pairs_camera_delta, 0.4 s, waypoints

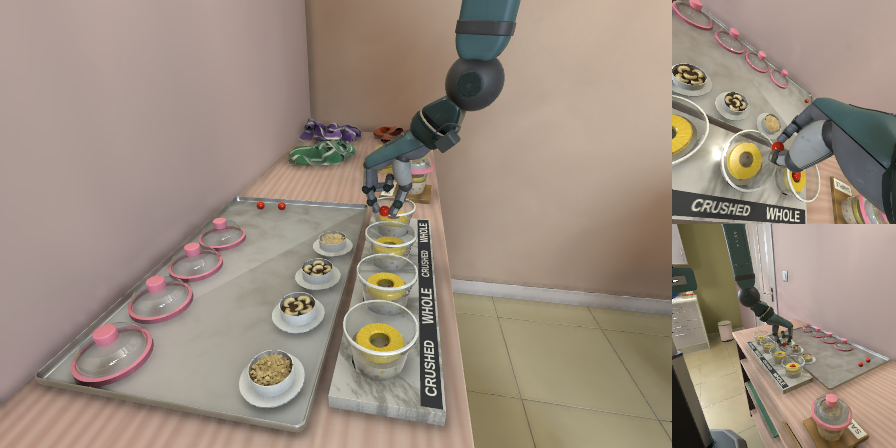R 85 -29 620, 1 88 47, -88 -21 42, 6, tips 15 32 124, 16 62 125, 7 44 66. Base. Camera 375, -2 -89 -46

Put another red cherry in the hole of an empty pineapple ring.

position x=+9 y=+41 z=-8 rotation rx=-0.6 ry=-1.6 rz=-1.3 grip=-6 thumb thumb_x=+0 thumb_y=+4 thumb_z=-1 index index_x=+0 index_y=-4 index_z=-1 middle middle_x=+0 middle_y=+0 middle_z=+0 | base forward=+0 left=+0 turn_left=+0.0
